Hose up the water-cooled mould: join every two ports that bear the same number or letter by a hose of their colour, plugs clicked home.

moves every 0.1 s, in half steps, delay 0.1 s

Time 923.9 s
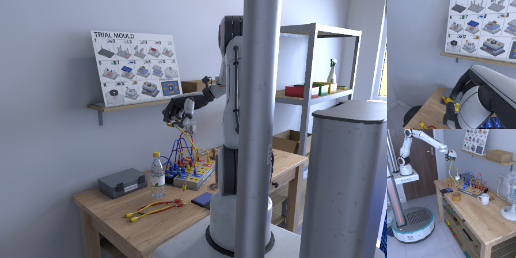C515 R475574541456581462422485560000t525551655i526579657m509564590r486561580l469559573e530489453

hold
hold
hold
hold
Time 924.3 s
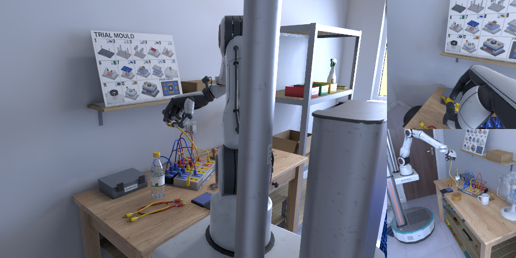C515 R475574541456581462421485560000t525551655i526579657m509564590r486561580l469559573e530489453

hold
hold
hold
hold
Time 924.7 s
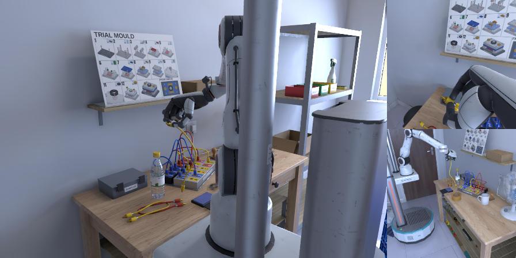C515 R475574541456581462422485560000t525551655i526579657m509564590r486561580l469559573e530489453

hold
hold
hold
hold
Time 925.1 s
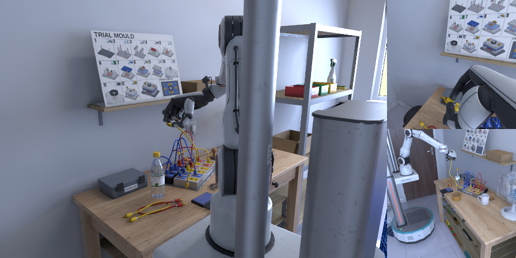C515 R475574541456581462422485560000t525551655i526579657m509564590r486561580l469559573e530489453

hold
hold
hold
Rt504531481m500500499r500501499l500501500
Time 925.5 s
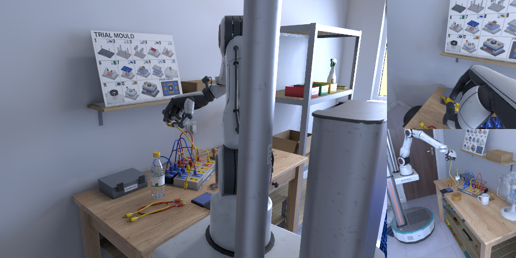C515 R475574541456581462422485560000t525551655i526579657m509564590r486561580l469559573e530489453

hold
hold
hold
hold
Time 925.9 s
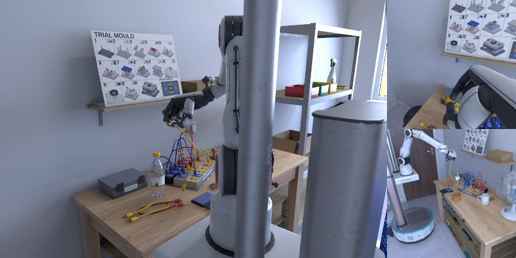C515 R475574541456581462422485560000t525551655i526579657m509564589r486561580l468560572e530489453

hold
hold
hold
hold
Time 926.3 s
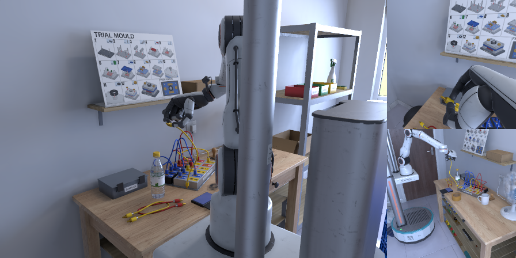C515 R475574541456581462421485560000t525551655i526579657m509564589r486561580l468560572e530489453

hold
hold
hold
hold
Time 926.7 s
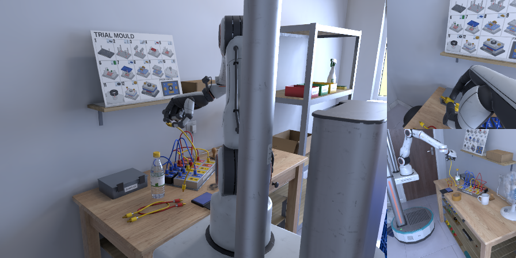C515 R475574541456581462421485560000t525551655i526579657m509564589r486561580l468560572e530489453

hold
hold
hold
hold
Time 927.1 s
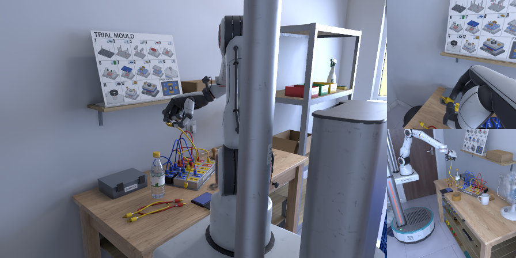C515 R475574541456581462421485560000t525551655i526579657m509564589r486561580l468560572e530489453

hold
hold
hold
hold
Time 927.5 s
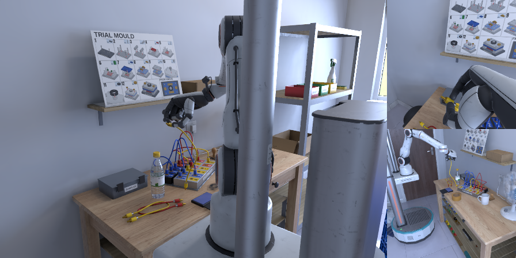C515 R475574541456581462422485560000t525551655i526579657m509564589r486561580l468560572e530489453

hold
hold
hold
hold
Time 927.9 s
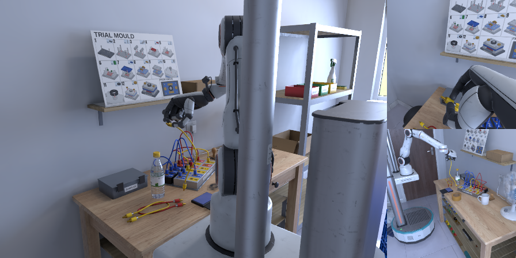C515 R475574541456581462422485560000t525551655i526579657m509564589r486561580l468560572e530489453

hold
hold
hold
hold
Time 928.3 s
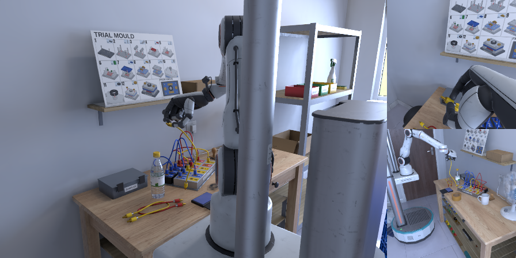C515 R475574541456581462422485560000t525551655i526579657m509564589r486561580l468560572e530489453

hold
hold
hold
hold
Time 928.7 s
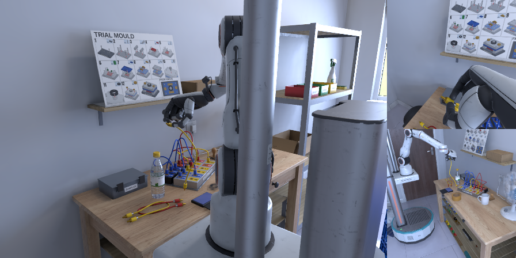C515 R475574541456581462421485560000t525551655i526579657m509564589r486561580l468560572e530489453

hold
hold
hold
hold
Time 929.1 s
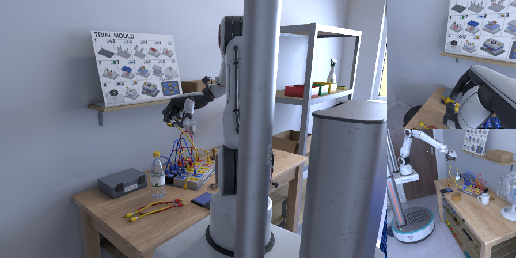C515 R475574541456581462422485560000t525551655i526579657m509564589r486561580l468560572e530489453

hold
hold
hold
hold
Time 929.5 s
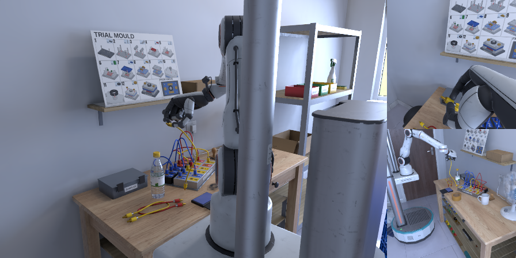C515 R475574541456581462421485560000t525551655i526579657m509564589r486561580l468560572e530489453

hold
hold
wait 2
R503462496
R507424496500502500500
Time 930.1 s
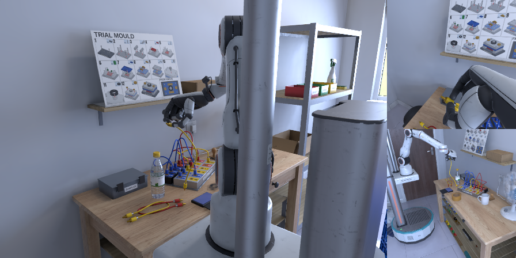C515 R475574541456581462422485560000t525551655i526579657m509564589r486561580l468560572e530489453

R525408495502506499500
R547414495501510497500t503528483i506474482
R567424493500512496500t503531480i507471479
R579436491499514494500
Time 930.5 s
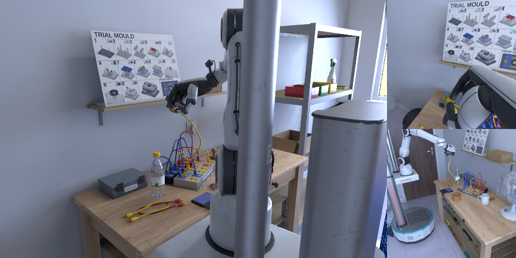C515 R481557540455582465424486564000t525551655i526579657m509564589r486561580l468560572e531485446

R581442485497514495500
R570444482495510496500
R530452476496496502500
R490462474498482505500
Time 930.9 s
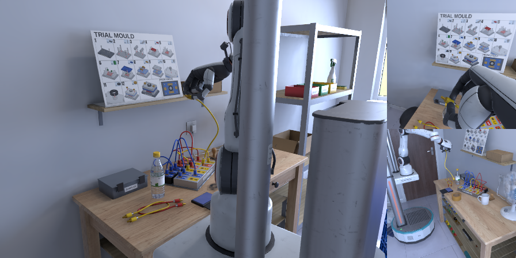C515 R498544538454583469431489572000t524551655i526579657m509564589r486561580l468560572e534482437

R474458487503482505500
R474446498506486506500
R471442484503488505500t503529482i506473481
R467450465498490501500t502526485i505476484m500501499r500500499l500500499
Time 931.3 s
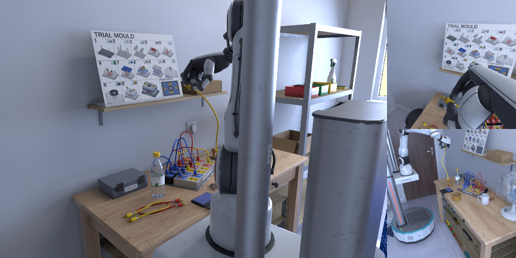C515 R495533535454582466425485564000t524551655i526579657m509564589r486561580l468560572e534482438

R476468470498494501500t503524486i505477485
Rt502519489i504481488m500501499r500501498
R499500498t503521488i504480487r500501499l501500500
Rt502517491i504483490
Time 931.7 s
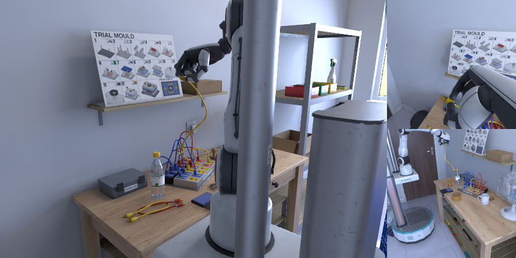C515 R490526530456582464422484560000t524551655i526579657m509565588r486562579l468560571e533481435

Rt501515492i503486491
Rm500499500 B500498500
Rm500499501r499500500 B501492500
B503481500
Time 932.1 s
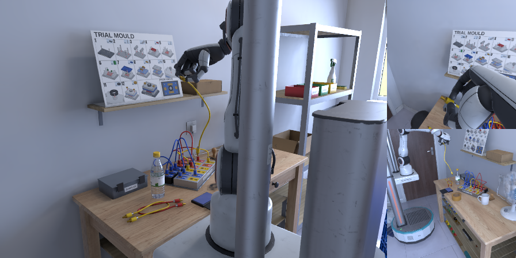C515 R490527530455581463422484560000t523551655i526580657m509565588r486562578l468560571e533481435

B505470500
Rt502515492i503485491 B507459500
B508451500
B509444500
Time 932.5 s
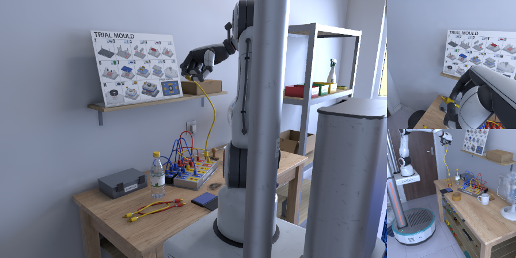C515 R497526540455582463422484560000t523551655i526580657m509564589r485562579l468560571e540481446

Rt503515493 B510439500
B510437500
B510437500
B510438500
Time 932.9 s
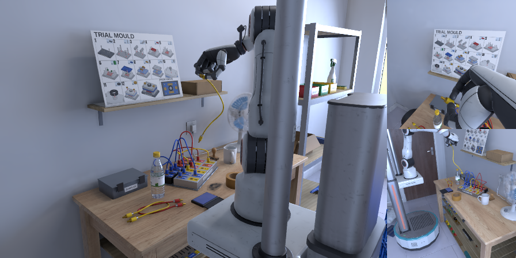C515 R511527563455581463422484560000t523551655i526580657m509564589r485562579l468560571e554481468

B509442500
B508449500
B507458500
Rt503515492 B505466500
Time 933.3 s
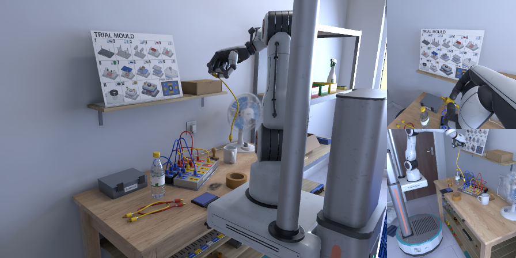C515 R526527585455581463422484560000t523551655i526580657m509564589r485562579l468560571e568481490

B503477500
B502490500
hold
hold
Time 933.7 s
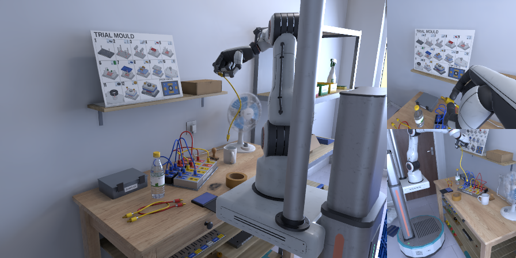C515 R531527594455581463422484560000t524551655i526580657m509564589r485562579l468560571e574481499

hold
hold
hold
hold
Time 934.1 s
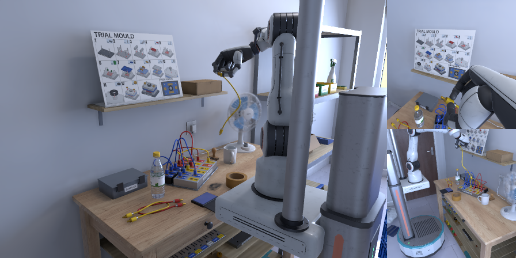C515 R531527594455581463422484560000t524551655i526580657m509564589r485562579l468560571e573481499

hold
hold
hold
hold
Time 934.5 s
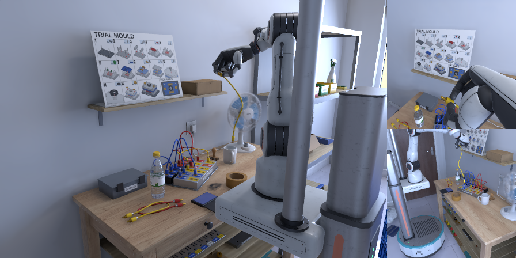C515 R531527594455581463422484560000t524551655i526580657m509564589r485562579l468560571e573481499

hold
hold
hold
hold
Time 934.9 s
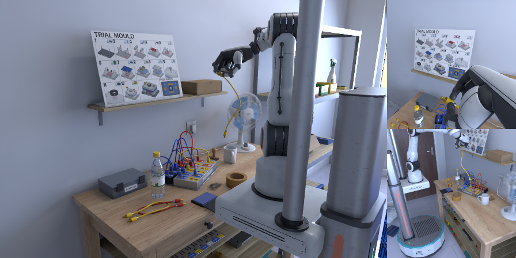C515 R531527594455581463422484560000t524551655i526580657m509564589r485562579l468560571e573481499

hold
hold
hold
hold
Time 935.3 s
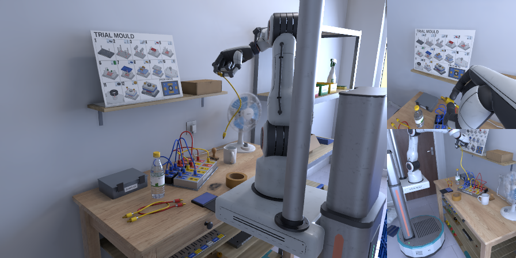C515 R531527594455581463422484560000t524551655i526580657m509564589r485562579l468560571e573481499

hold
hold
hold
hold
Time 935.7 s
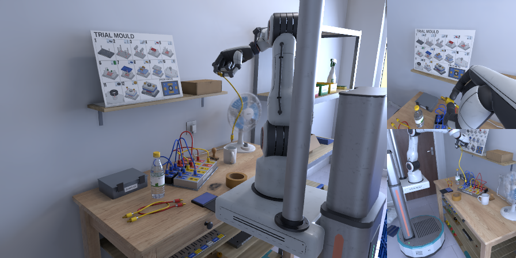C515 R531527594455581463422484560000t524551655i526580657m509564589r485562579l468560571e573481499

hold
hold
hold
hold
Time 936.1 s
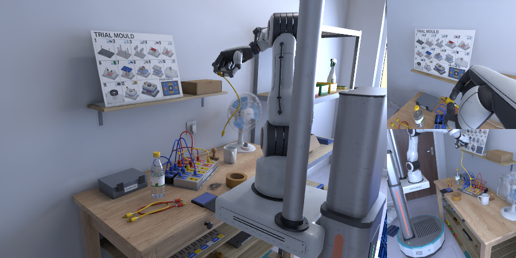C515 R531527594455581463422484560000t524551655i526580657m509564589r485562579l468560571e573481499

R512514468507492496500
R523530437512482493500
R530534422517478493500
R532534425520476491500t503518491i504483490
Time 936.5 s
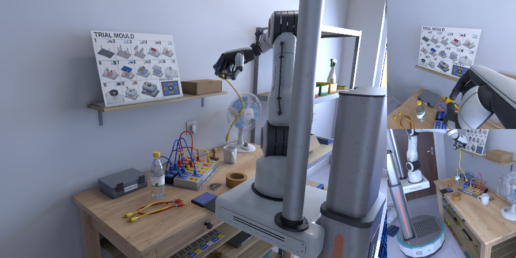C515 R534531585461585465417483552000t524551655i526580657m509564589r485562579l468560571e573479491

R527530449523472492500t503521489i504480488r500500501
R520526478522470495500t503524487i502477485
R515524499520470496500t504527484i500476483
R516522507523470496500i503475483r500500499
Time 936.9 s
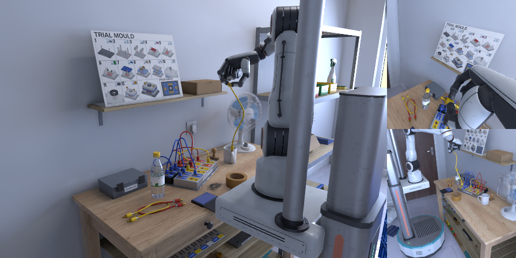C515 R540537577470591472408480534000t524551655i528579657m509564589r485562579l468560572e572479487

R513520511523472496500t505523487i504479486m500501498r500501498l500501499
R511520512521472497500t503519490i503483489
R510520515522470499500t503521489i504480488m500500499r500500499l501500500
R513518516523470501500t503524486i501478485m500499501r500499500
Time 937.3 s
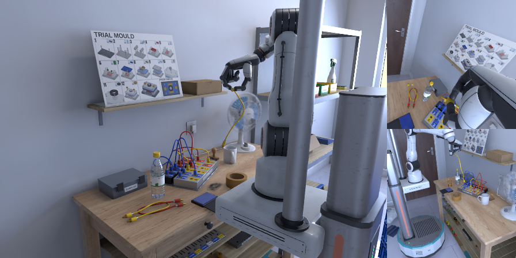C515 R543542580476596483403478510000t525551655i530579657m509565587r486562578l468561571e573479492

R513520516522472502500t504528484i497476484r500499501l501499501
R512520514522472502500t506530482i503472480m500500501
R509520513522472502500t507531481i506471479m500500501
R509522513522470502500i506471479
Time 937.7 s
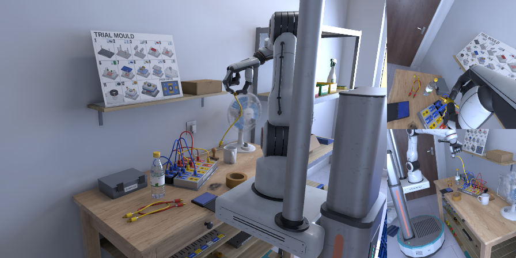C515 R546547584478597494404477484000t524551655i527579657m509564588r486561579l468560571e574481497

R511522512522470502500
R512522509521470505500
R512524505519470506500
R511524503519470506500
